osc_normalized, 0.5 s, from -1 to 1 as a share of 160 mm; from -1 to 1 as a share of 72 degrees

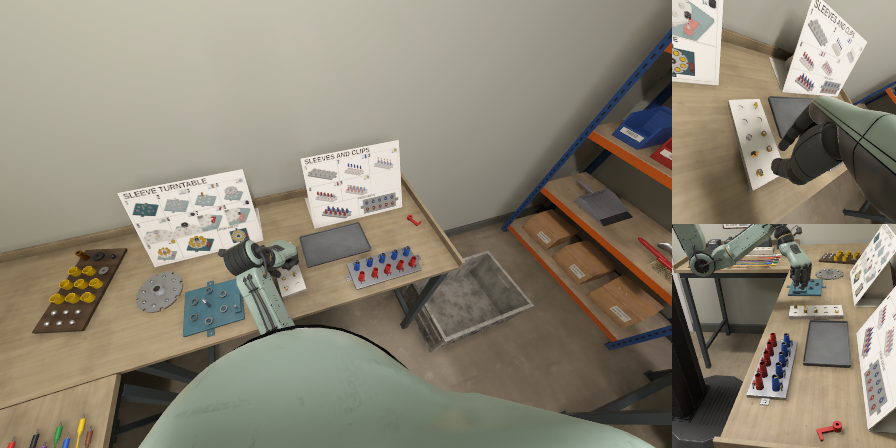R 538 35 127, -8 5 -100, 71 -70 -9, 6, tips 20 38 148, 21 74 150, 8 52 89, -13 48 80. Base. Head -17 52. Camera 102 -22 884, 59 -18 -79, -29 -96 0

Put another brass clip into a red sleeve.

[0.084, -0.023, -0.040, 0.018, -0.008, 0.548, 0.91, 0.000, 0.000, 0.000, 0.000, 0.000, 0.000, 0.000, 0.000, 0.000, 0.000, 0.000, 0.000, 0.000, 0.000, 0.000, 0.000, 0.000]
